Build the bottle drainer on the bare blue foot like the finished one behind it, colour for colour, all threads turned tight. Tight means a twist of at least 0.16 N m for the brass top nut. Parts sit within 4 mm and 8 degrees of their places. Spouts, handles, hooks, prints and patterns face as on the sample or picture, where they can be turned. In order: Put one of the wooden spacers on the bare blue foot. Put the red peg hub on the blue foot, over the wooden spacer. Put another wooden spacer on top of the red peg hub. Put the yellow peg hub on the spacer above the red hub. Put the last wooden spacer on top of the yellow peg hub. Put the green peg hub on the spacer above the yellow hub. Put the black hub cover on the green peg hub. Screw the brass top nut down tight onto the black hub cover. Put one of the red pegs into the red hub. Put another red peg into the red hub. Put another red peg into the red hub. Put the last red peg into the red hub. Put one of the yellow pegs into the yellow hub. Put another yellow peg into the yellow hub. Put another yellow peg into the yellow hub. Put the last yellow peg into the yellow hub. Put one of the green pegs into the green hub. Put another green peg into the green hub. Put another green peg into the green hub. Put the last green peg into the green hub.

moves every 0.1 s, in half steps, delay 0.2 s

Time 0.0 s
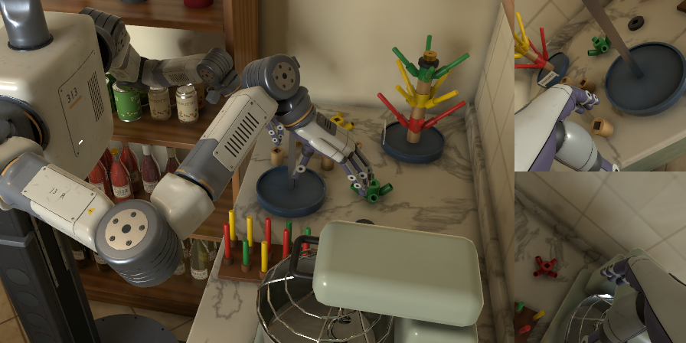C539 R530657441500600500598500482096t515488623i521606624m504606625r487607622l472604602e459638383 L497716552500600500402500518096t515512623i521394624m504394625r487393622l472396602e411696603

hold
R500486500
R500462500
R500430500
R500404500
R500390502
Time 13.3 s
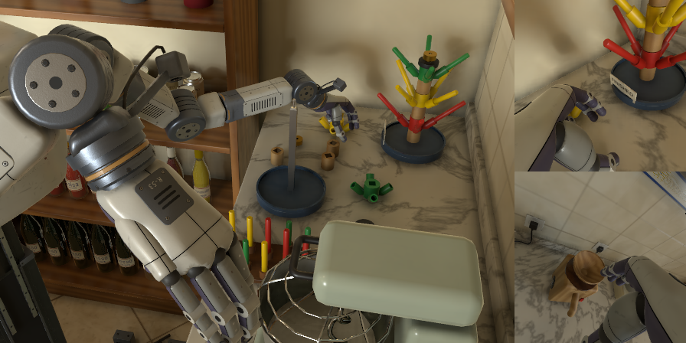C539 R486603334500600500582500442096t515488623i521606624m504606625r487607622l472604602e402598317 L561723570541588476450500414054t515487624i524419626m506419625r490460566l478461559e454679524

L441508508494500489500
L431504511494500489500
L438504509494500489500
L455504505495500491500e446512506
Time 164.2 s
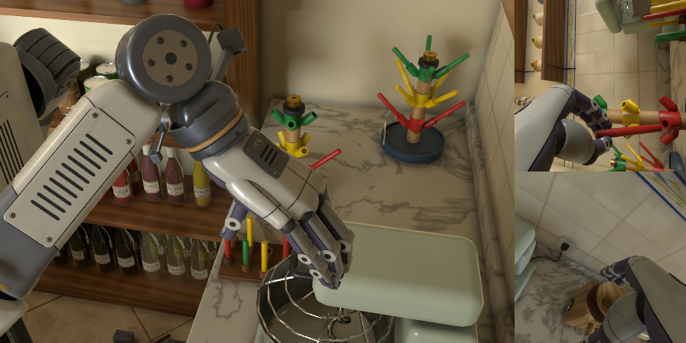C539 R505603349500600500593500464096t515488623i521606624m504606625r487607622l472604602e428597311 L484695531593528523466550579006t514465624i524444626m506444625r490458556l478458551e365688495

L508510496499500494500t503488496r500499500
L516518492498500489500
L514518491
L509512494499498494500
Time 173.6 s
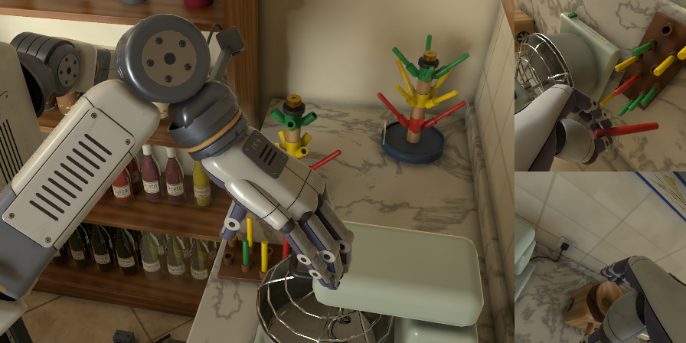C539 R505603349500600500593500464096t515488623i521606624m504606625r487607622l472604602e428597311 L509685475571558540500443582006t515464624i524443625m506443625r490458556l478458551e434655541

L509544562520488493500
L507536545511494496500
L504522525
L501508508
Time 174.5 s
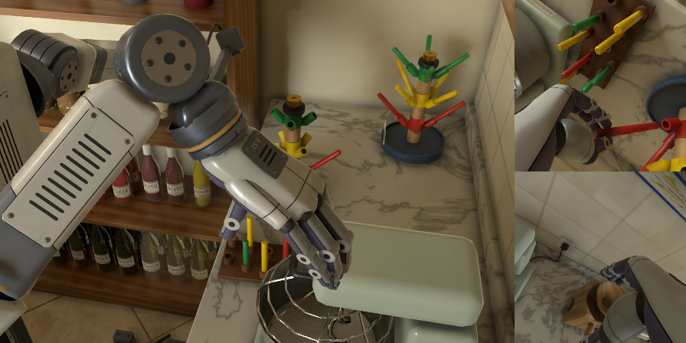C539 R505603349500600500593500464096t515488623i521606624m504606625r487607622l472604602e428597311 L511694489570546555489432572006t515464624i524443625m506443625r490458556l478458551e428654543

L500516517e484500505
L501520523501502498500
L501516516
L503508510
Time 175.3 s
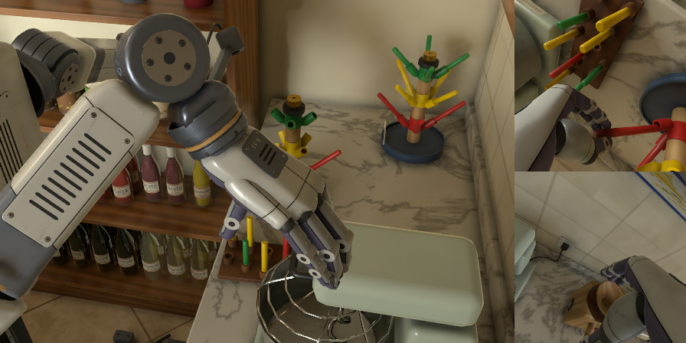C539 R505603349500600500593500464096t515488623i521606624m504606625r487607622l472604602e428597311 L511699493570546554489432572006t514464624i523443626m507443625r490458556l478458551e425653545

hold
L503506510
hold
hold
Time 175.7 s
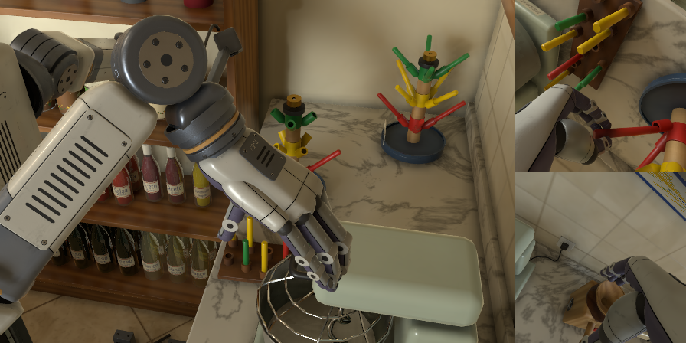C539 R505603348500600500593500464096t515488623i521606624m504606625r487607622l472604602e428597311 L511699494571545554489432572006t513464624i523443626m506443625r490458556l478458551e424653545

L500498500t504489497
L499490492
L497482483
L495478479
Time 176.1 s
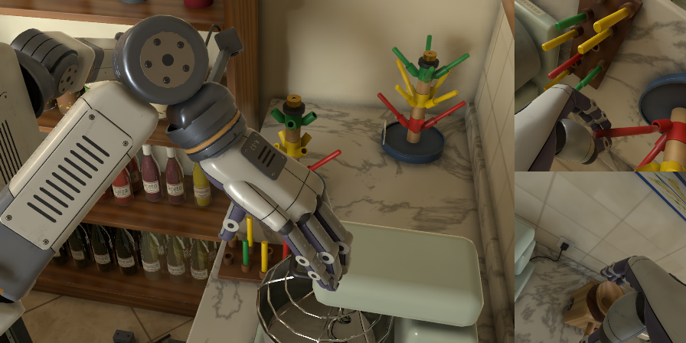C539 R505603349500600500593500464096t515488623i521606624m504606625r487607622l472604602e428597311 L511698493570546554489431572006t515464624i523443626m506443625r490458556l478458551e425653545

L494482481
L496486485
hold
hold
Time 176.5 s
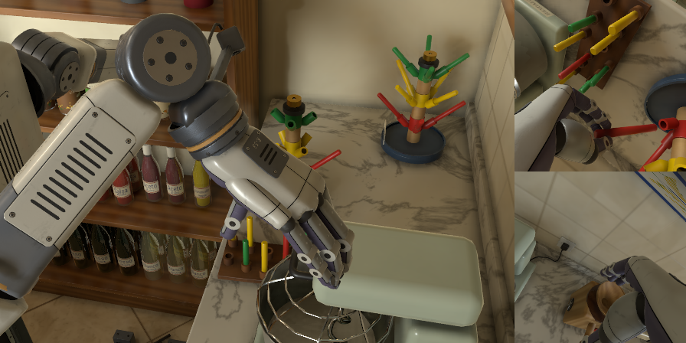C539 R505603349500600500593500464096t515488623i521606624m504606625r487607622l472604602e428597311 L510695489570546554489431572006t515464625i523443626m506443625r490458556l478458551e427653544

hold
hold
L503510512499496504500
L506520522498494506500
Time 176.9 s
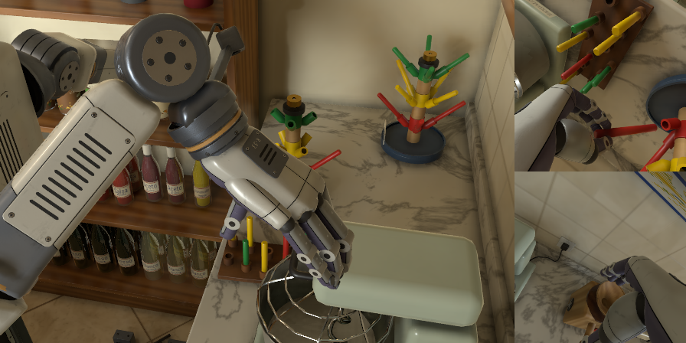C539 R505603349500600500593500464096t515488623i521606624m504606625r487607622l472604602e428597311 L510695489570546554489432572006t515464625i523443626m506443625r490458556l478458551e428653544

L506518519498494506500
L503510510
L502504504
L500504503
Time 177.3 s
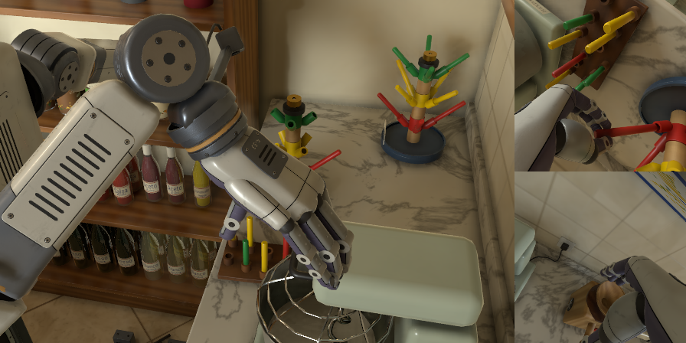C539 R505603349500600500593500464096t515488623i521606624m504606625r487607622l472604602e428597311 L511698493567549556489432572006t515464625i523443626m506443625r490458556l478458551e427653544

L499504504
L501506506
L503508510
L503510510
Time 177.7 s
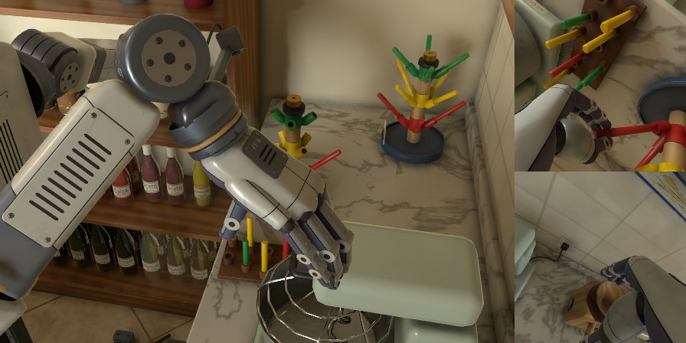C539 R505603349500600500593500464096t515488623i521606624m504606625r487607622l472604602e428597311 L511699494567549556489432572006t515464625i523443626m506443625r490458556l478458551e427653544

L501508508
hold
hold
hold
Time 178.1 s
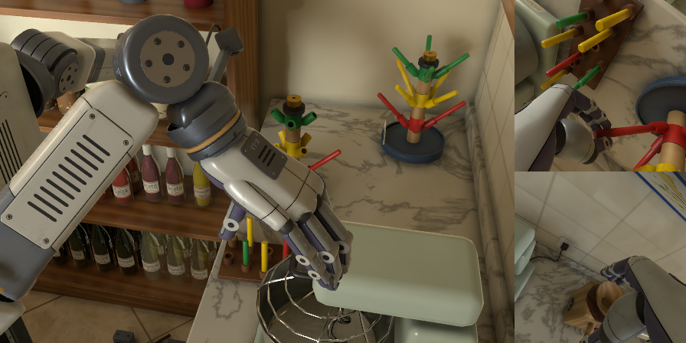C539 R505603348500600500593500464096t515488623i521606624m504606625r487607622l472604602e428597311 L512700494567549556489432572006t515464624i523443626m506443625r490458556l478458551e426653545

L502506507t504484494i499509496m500507497
L503508510t504481493i499510495m500508496
L504514515t504480493i498511496m499509496
L505520521t504480493i498511496
L505526526
L507528528
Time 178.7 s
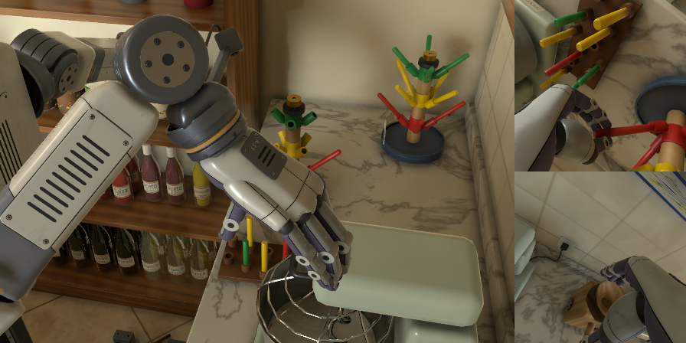C539 R505603348500600500593500464096t515488623i521606624m504606625r487607622l472604602e428597311 L512700495567549556489432572005t514464624i523444625m506444625r490458556l478458551e425652545

L506524522
hold
L504504505502498501500
L504498501502496501500
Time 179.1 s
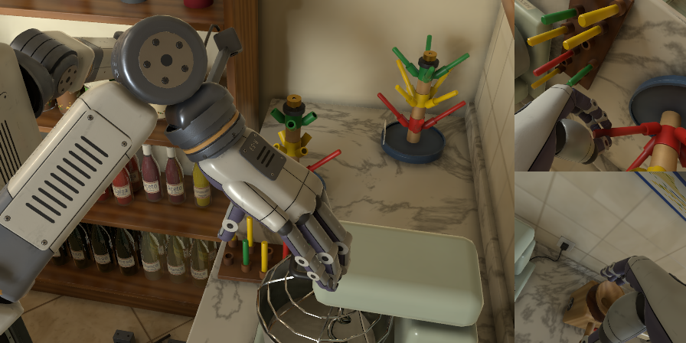C539 R505603348500600500593500464096t515488623i521606624m504606625r487607622l472604602e428597311 L512704498567549556489432573004t514463624i524444625m505444625r490458556l478458551e424652545

L504498501
hold
hold
hold
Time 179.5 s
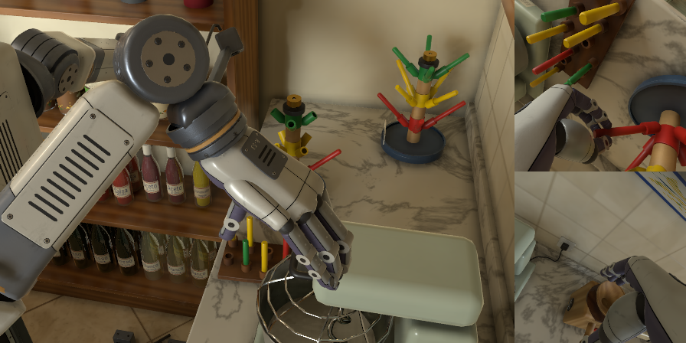C539 R505603349500600500593500464096t515488623i521606624m504606625r487607622l472604602e428597311 L513703498566549557488432572004t514463624i524444625m505444625r490458556l478458551e425653545

Lt503490497i499506498m500504498
L503502500498498499500t499500500i500501500m500501500
L501500498t500502500i500498500m500498500
Lt500504500i500496500m500496500
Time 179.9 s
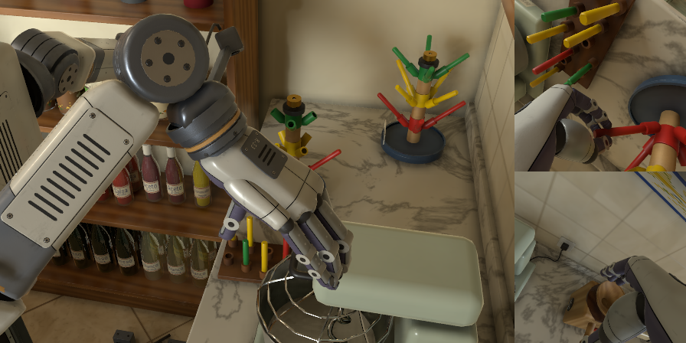C539 R505603349500600500593500464096t515488623i521606624m504606625r487607622l472604602e428597311 L513703498566549557488432572005t514464624i524443625m505444625r490458556l478458551e425653545

L500496497t501509500i500489500m500489500r500501502l500501501
L496496495t501514499i500485499m500484499r500503503l501503503
L478502499t501510500i500489500m501488500r500502506l501502505
L463510503m501495500r500501504
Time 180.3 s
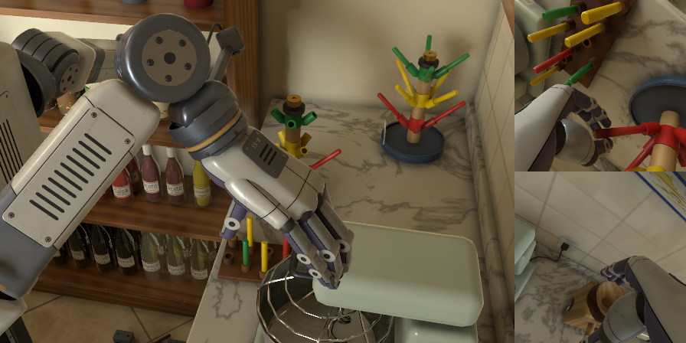C539 R505603349500600500593500464096t515488623i521606624m504606625r487607622l472604602e428597311 L513703498566549558487432572020t515471625i524436625m505436626r490458557l478459551e425653545

L469500492494494498500r500500503e473514500
L491484476486486495500i499501500r500500502l500499503
L522468464479478492500r500500502
L545458456474476491500r500500502l500500502
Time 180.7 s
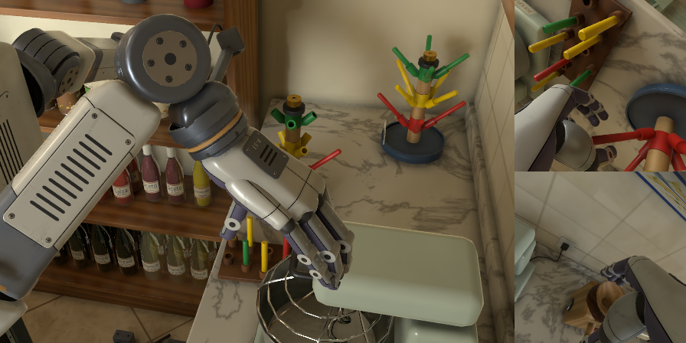C539 R505603349500600500593500464096t515488623i521606624m504606625r487607622l472604602e428597311 L507703497565550558484434574036t515479625i524428625m506428625r490460562l478461556e421656544

L553456455474474491500r500500502l500500501
L552458454474474491500r500500502
L542466454474474491500l501500501
L532474454474474491500
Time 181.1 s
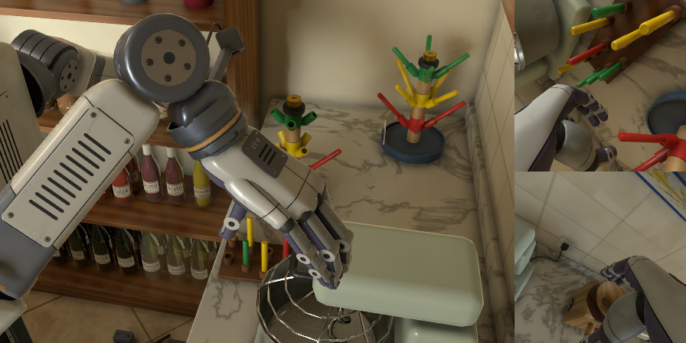C539 R505603349500600500593500464096t515488623i521606624m504606625r487607622l472604602e428597311 L515695488558556560467449580035t515479625i523428625m506428625r490460565l478460558e429665536

L518486451474474491500
L509494447476474489500l500501501
L496506445476476489500
L486514445476476489500
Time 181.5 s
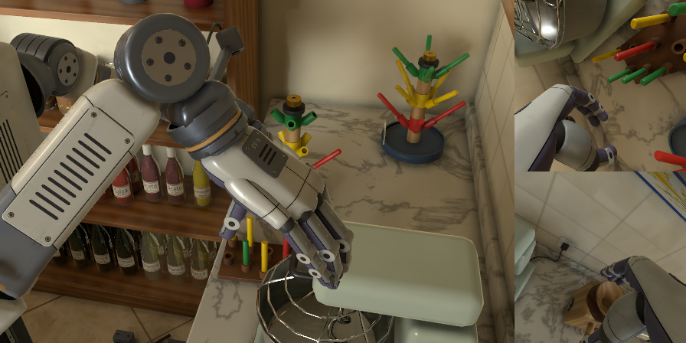C539 R505603349500600500593500464096t515488623i521606624m504606625r487607622l472604602e428597311 L521691478550564559449466579035t515479625i523428625m506428625r490460566l479460559e434675525

L474524444474476491500
L466532442474474491500
L463536443476476492500
L466534448479478492500
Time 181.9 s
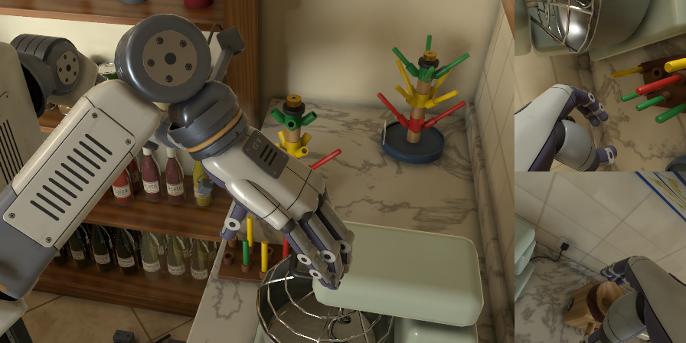C539 R505603349500600500593500464096t515488623i521606624m504606625r487607622l472604602e428597311 L517695466545571555434484574035t515479625i523428625m506428625r490460566l479461560e430686513

L474526458483482493500
L480520470486486495500
L489512484
L496504495
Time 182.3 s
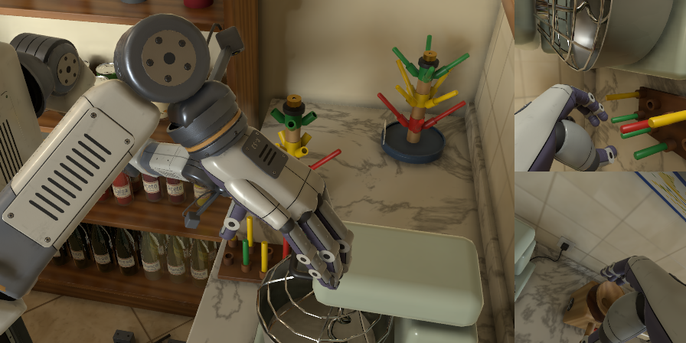C539 R505603349500600500593500464096t515488623i521606624m504606625r487607622l472604602e428597311 L511701456541576551423498564035t515479625i523428625m506428625r490460566l479461560e422693504

L500500500
L500500500500500500500
L502502501t500494500i500505500m500505500
L505518506
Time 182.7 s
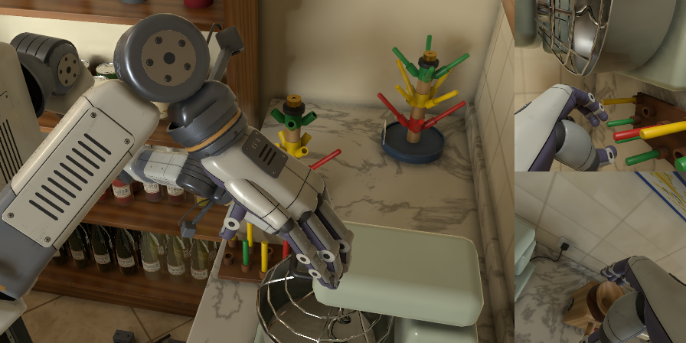C539 R505603349500600500593500464096t515488623i521606624m504606625r487607622l472604602e428597311 L510702455540577550422500563035t515479625i523428625m506428625r490460566l479461560e422693503

L510534513i500505500m500505500
L511542516t500495500i500505500m500505500
L511536516t500497499i500501499m500502499l500500499
L507524510t500493498i500503499m500503499r500499498l500499498
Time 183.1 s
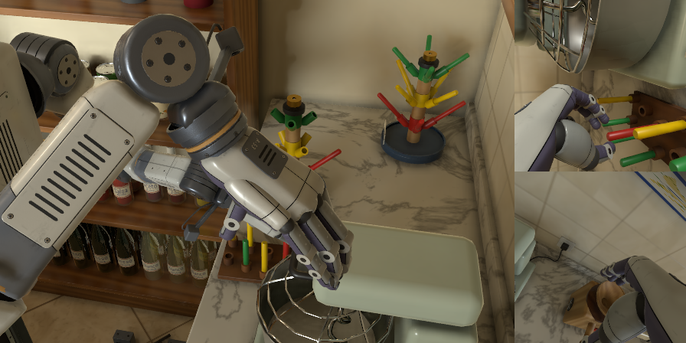C539 R505603349500600500593500464096t515488623i521606624m504606625r487607622l472604602e428597311 L511707457540577550422500563023t515472625i523435625m506434625r490460566l479461560e420693505

L504514505t500499500i500501500m500501500r499500500l500499500
Lt500496499i500503500m500503499r500500499l500500499
Lt500493499i500504500m500504499r500500497l500500497
Lt500502501i500498501m500499501r500500501l500500501
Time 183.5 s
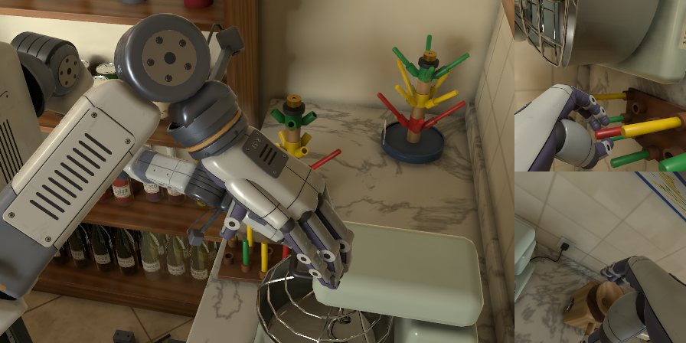C539 R505603349500600500593500464096t515488623i521606624m504606625r487607622l472604602e428597311 L512711458540577550422500563016t515468624i523437625m506437625r490460565l478461559e419693506

Lt500500501i500499500m500500501r500500501l501500501
Lt500505501i500504500m500503501r500500503l501500502
Li500505500m500505500
Lm500505500
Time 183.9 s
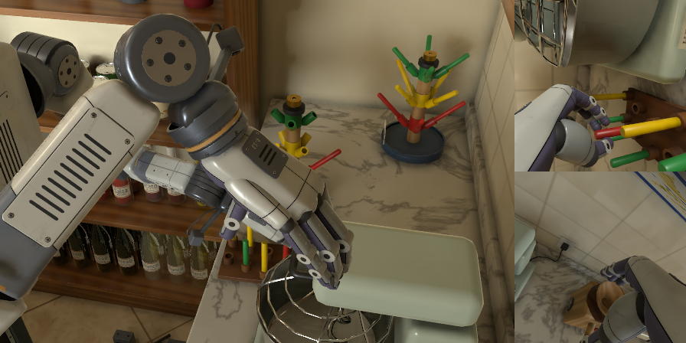C539 R505603349500600500593500464096t515488623i521606624m504606625r487607622l472604602e428597311 L512711458540577550422500563014t515467624i523438625m506439625r490460565l479461559e419693506

Li500504500m500505500
Li500505500m500505500
Li500505500m500505500
Li500505500m500505500
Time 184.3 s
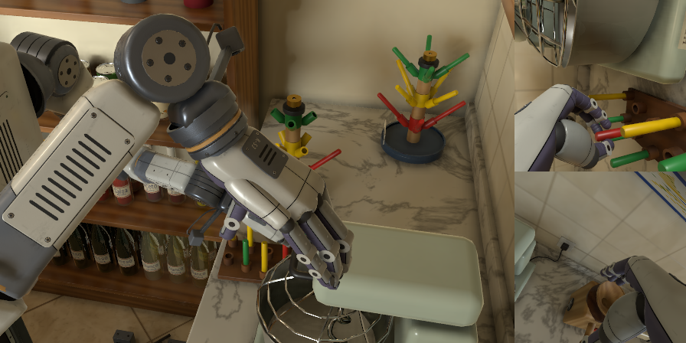C539 R505603349500600500593500464096t515488623i521606624m504606625r487607622l472604602e428597311 L512711458540577550422500563010t515470624i523444625m506445626r490460566l479461559e419693506

Lt500496499i500501499m500501499
Lt500490498i499501499m500501498r500500498l500500499
Lt501486496i499502498m500503497r500500497l500500497
L500498500i499504498
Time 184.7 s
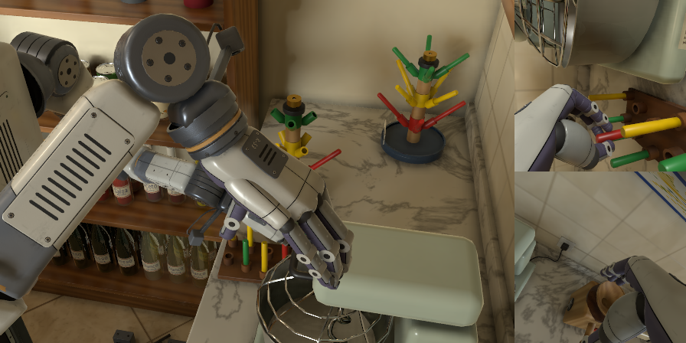C539 R505603349500600500593500464096t515488623i521606624m504606625r487607622l472604602e428597311 L512711458540577550422500563008t515469624i524446625m506447625r490460566l479461559e419693506

L500478500t501489497i499506498m499507497r500500497l501500497
L500454500i499507498r500500497
L502428501l501499498
L503410502i499506498r500500497l500500498
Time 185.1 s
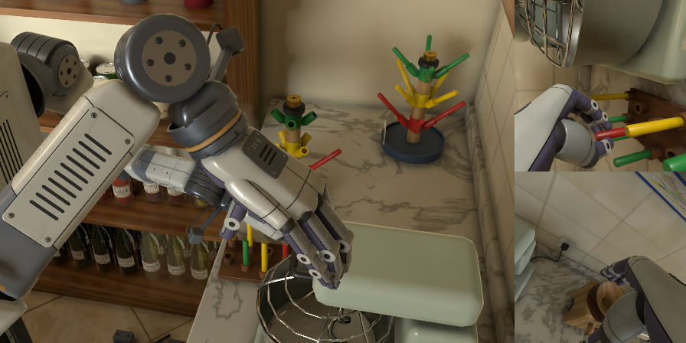C539 R505603349500600500593500464096t515488623i521606624m504606625r487607622l472604602e428597311 L512706458540577550422500563006t515468624i524446625m506447625r490460562l479461556e420693506

L515398514499496502500
L529400529494492505500m500505498r500499497l500500498
L550416550488486509500
L566436566487482510500
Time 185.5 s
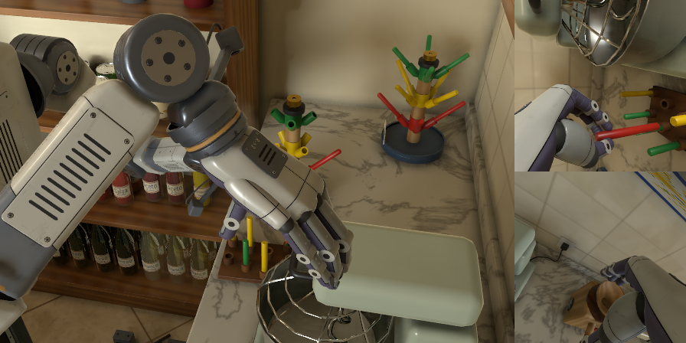C539 R505603349500600500593500464096t515488623i521606624m504606625r487607622l472604602e428597311 L515687461538578549421500561006t515468624i524446625m506447625r491460559l479460553e432690504

L576446576486478512500r499499498l500499499
L577448577486478512500
L577450577484478511500
L577450577484478511500r500498499l500499499e569456491
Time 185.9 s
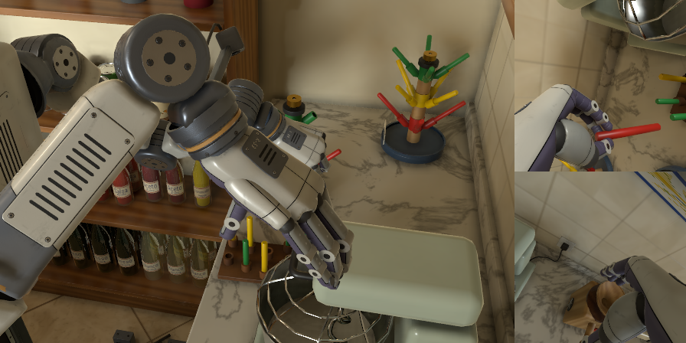C539 R505603349500600500593500464096t515488623i521606624m504606625r487607622l472604602e428597311 L529675475524586546413498549006t515468624i524446625m506447625r490459557l479459552e446683504

L577450577484478511500
L575450578484478511500
L571454585483478513500
L564462592483476513500
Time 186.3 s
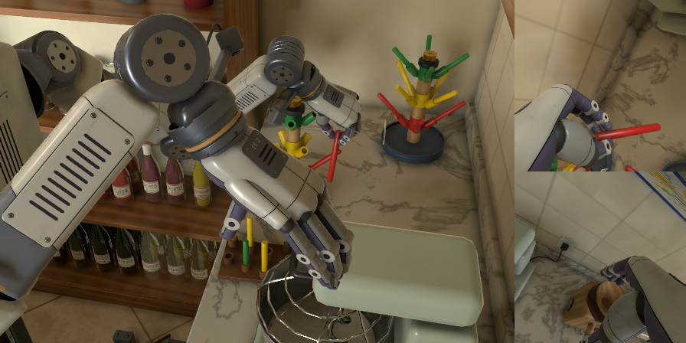C539 R505603349500600500593500464096t515488623i521606624m504606625r487607622l472604602e428597311 L544665491510592538406496535006t515468624i524446625m506447625r490457556l478458551e461673502

L548474603482474514500
L528490610482474514500
L501510613482474514500
L481526610483474513500
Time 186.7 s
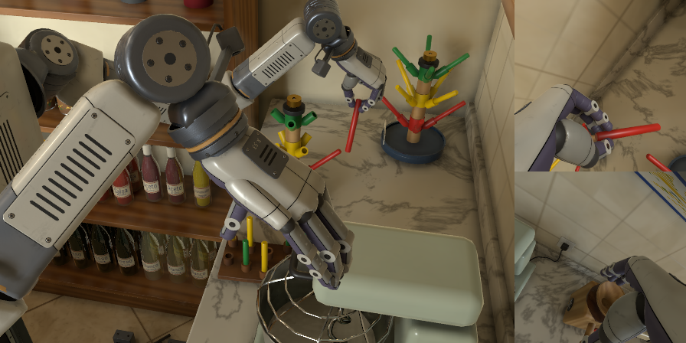C539 R505603349500600500593500464096t515488623i521606624m504606625r487607622l472604602e428597311 L554660511494596526402489519006t515468624i524446625m506447625r490457556l478458551e470660505

L465536604483476513500
L455544601484478511500
L452546599486480512500
L453546597486478512500
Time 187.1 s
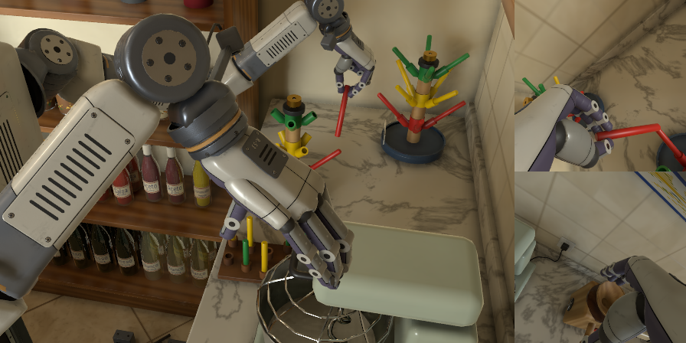C539 R505603349500600500593500464096t515488623i521606624m504606625r487607622l472604602e428597311 L547667532482598511402481504006t515468624i524446625m506447625r490457556l478458551e466658513

L453544597486478512500
L451546596485478514500
L453548594486480512500
L454552583487480510500
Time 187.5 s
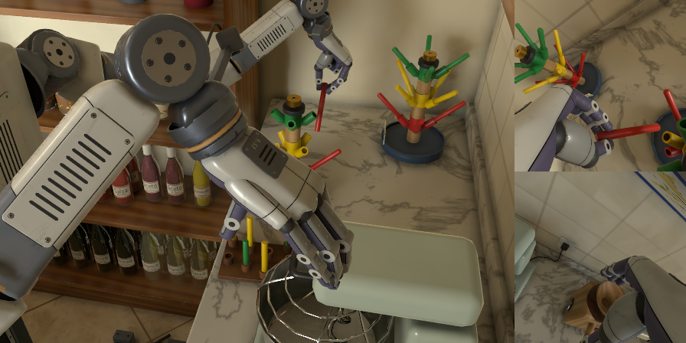C539 R505603349500600500593500464096t515488623i521606624m504606625r487607622l472604602e428597311 L537676551472596497404472492006t515468624i524446625m506447625r490457556l478458551e461656521

L459560549488484509500
L466564512492490507500
L477558483496494505500
L489542472
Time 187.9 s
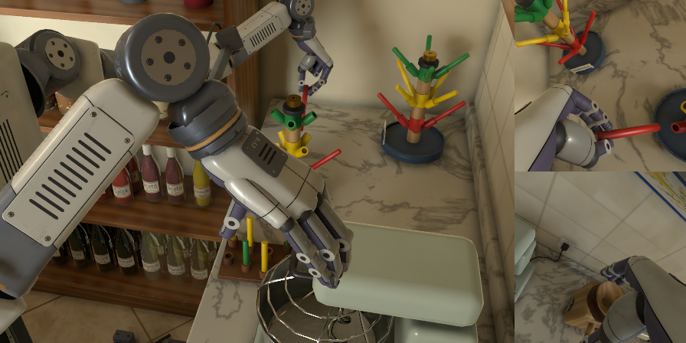C539 R505603349500600500593500464096t515488623i521606624m504606625r487607622l472604602e428597311 L528688562467593485408465484006t515468624i524446625m506447625r490457556l478458551e456657525

L494522478
hold
hold
hold
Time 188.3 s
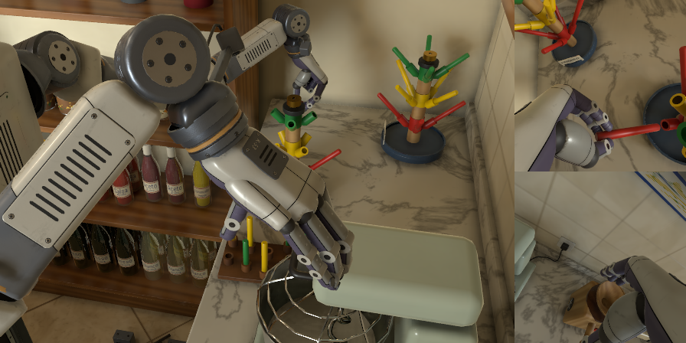C539 R505603348500600500593500464096t515488623i521606624m504606625r487607622l472604602e428597311 L527694558467593485408464483006t515468624i524446625m506447625r490457556l478458551e454663523

L502512491
L501522481
L500522480
L498514489
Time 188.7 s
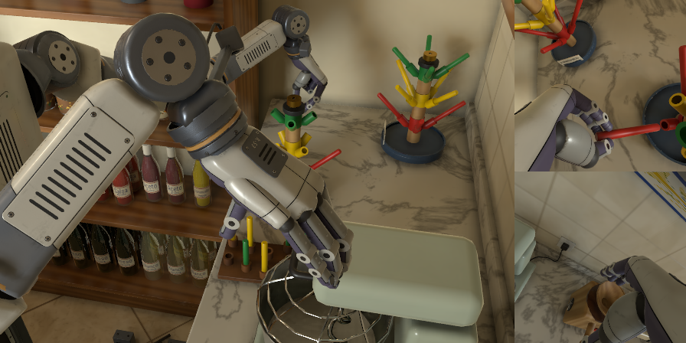C539 R505603349500600500593500464096t515488623i521606624m504606625r487607622l472604602e428597311 L527696557467593485408464483006t515468624i524446625m506447625r490457556l478458551e453664522

L498508493
L498508493
L497508490
L499510492
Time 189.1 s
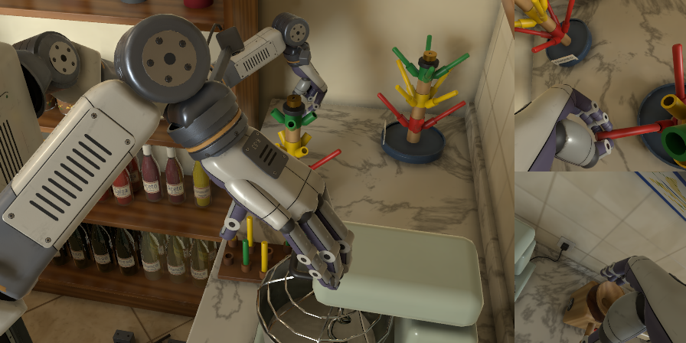C539 R505603349500600500593500464096t515488623i521606624m504606625r487607622l472604602e428597311 L526698555467593485408464483006t515468624i524446625m506447625r490457556l478458551e452667521

L499508492
Lt503489497
hold
hold
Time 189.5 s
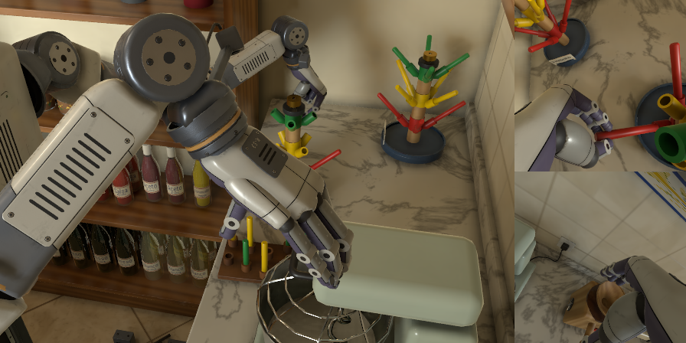C539 R505603349500600500593500464096t515488623i521606624m504606625r487607622l472604602e428597311 L526699554467593485408464483006t515468624i524447625m506447625r490457556l478458551e452668520

L501506496t503483495i498508497m499508496
L500508493t504481494i497510496m499509495
L498514486t504480493m499510495
L496520482i497510496
L495526476
L495528474
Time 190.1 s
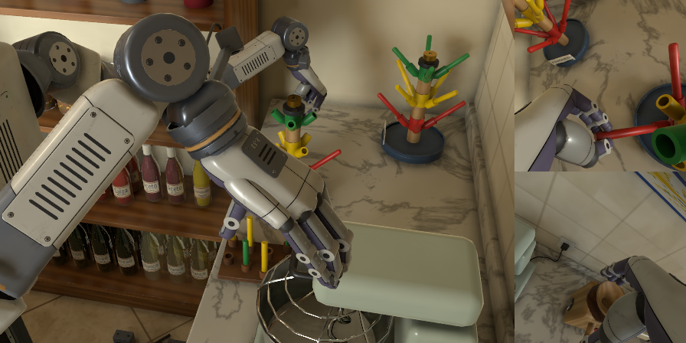C539 R505603349500600500593500464096t515488623i521606624m504606625r487607622l472604602e428597311 L526700553467593485408465483005t515467624i523447625m505448625r490457556l478458551e451669519

L497522480
hold
L502504497500502500500
L503500502
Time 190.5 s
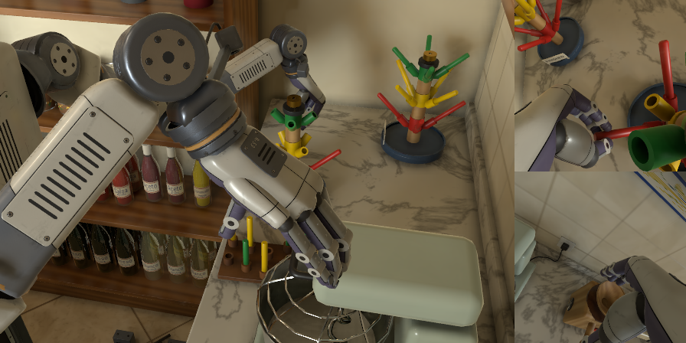C539 R505603349500600500593500464096t515488623i521606624m504606625r487607622l472604602e428597311 L525703550467593485408465483005t515467624i523447625m505448625r490457556l478458551e450671518

L503498502500502500500
hold
hold
hold
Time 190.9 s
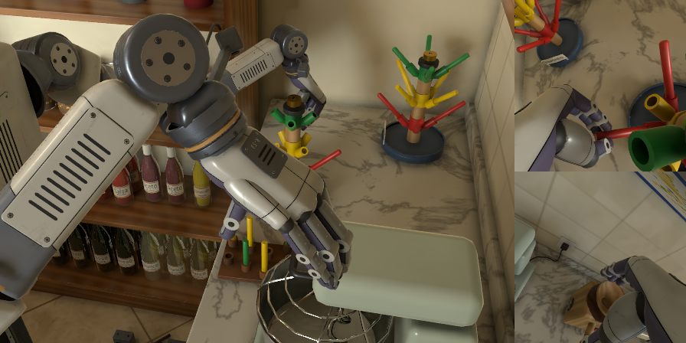C539 R505603349500600500593500464096t515488623i521606624m504606625r487607622l472604602e428597311 L526703550467593486408464484005t515467624i523446625m505448625r490457556l478458551e450671518

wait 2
L500500500502500501500t501490497i499506498m500505497
Lt499500500i500501500m500501500
L502500501t500502500i500498500m500498500
L500498503t500504500i500496500m500496500
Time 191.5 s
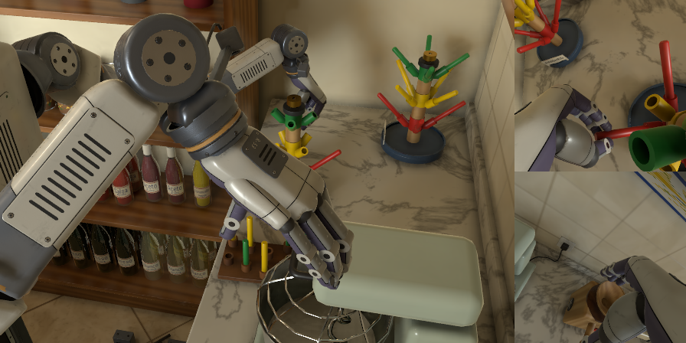C539 R505603349500600500593500464096t515488623i521606624m504606625r487607622l472604602e428597311 L526703550466593486408464484006t515467624i523446626m505447625r490457556l478458551e450671518

L502496504t501509500i500488500m500484501r500501502l500501501
L502492504t500514500i500482500m500482500r500503503l501503503
L508480503t500507500i500486500r500501505l500501504
L515466496t500501500i501493500m501495499r500501503l500501503
